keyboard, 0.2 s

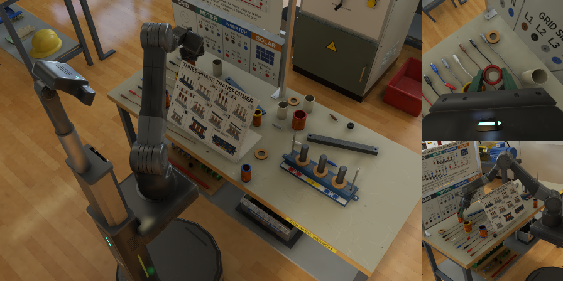R -170 1305 1605, -15 83 54, 96 0 27, 40. Base. Camera 1437, -4 77 63, 100 5 0

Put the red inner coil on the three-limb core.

> d36 r14 s30 k1 e1 x13
